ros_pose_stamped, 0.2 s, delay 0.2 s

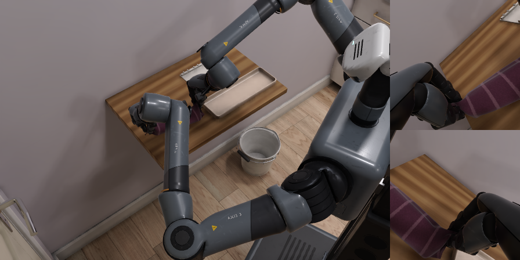R 530 -34 930, -1 1 -100, 93 -37 -1, 0, tips 17 38 125, 24 52 125, 6 47 124, -13 40 64. L 609 136 931, -1 2 -100, -90 44 1, 0, tips 17 -35 124, 24 -52 125, 6 -48 124, -13 -41 58. Base. Camera 61 722 1887, 34 -53 -78, -85 -52 -1
right_pose: {position: {x: 0.5299, y: -0.0341, z: 0.9301}, orientation: {x: -0.827, y: -0.562, z: 0.002, w: 0.007}}
right_gripper: {position: 0.0000}
right_thumb: {thumb_x: 0.0166, thumb_y: 0.0381, thumb_z: 0.1246}
right_index: {index_x: 0.0239, index_y: 0.0523, index_z: 0.1255}
right_middle: {middle_x: 0.0056, middle_y: 0.0472, middle_z: 0.1245}
right_ring: {ring_x: -0.0132, ring_y: 0.0403, ring_z: 0.0635}
left_pose: {position: {x: 0.6089, y: 0.1365, z: 0.9310}, orientation: {x: -0.527, y: 0.850, z: 0.009, w: 0.001}}
left_gripper: {position: 0.0000}
left_thumb: {thumb_x: 0.0166, thumb_y: -0.0350, thumb_z: 0.1239}
left_index: {index_x: 0.0239, index_y: -0.0522, index_z: 0.1255}
left_middle: {middle_x: 0.0056, middle_y: -0.0479, middle_z: 0.1236}
left_ring: {ring_x: -0.0133, ring_y: -0.0407, ring_z: 0.0584}
base: {forward: 0.0000, left: 0.0000, turn_left: 0.000}

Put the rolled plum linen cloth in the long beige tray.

right_pose: {position: {x: 0.5300, y: -0.0341, z: 0.9352}, orientation: {x: -0.828, y: -0.561, z: 0.002, w: 0.008}}
right_thumb: {thumb_x: 0.0195, thumb_y: 0.0619, thumb_z: 0.1156}
right_index: {index_x: 0.0229, index_y: 0.0386, index_z: 0.1205}
right_middle: {middle_x: 0.0056, middle_y: 0.0374, middle_z: 0.1193}
right_ring: {ring_x: -0.0132, ring_y: 0.0404, ring_z: 0.0594}
left_pose: {position: {x: 0.6092, y: 0.1375, z: 0.9367}, orientation: {x: -0.527, y: 0.850, z: 0.010, w: 0.001}}
left_thumb: {thumb_x: 0.0192, thumb_y: -0.0571, thumb_z: 0.1155}
left_index: {index_x: 0.0229, index_y: -0.0392, index_z: 0.1204}
left_middle: {middle_x: 0.0056, middle_y: -0.0410, middle_z: 0.1196}
left_ring: {ring_x: -0.0133, ring_y: -0.0415, ring_z: 0.0569}
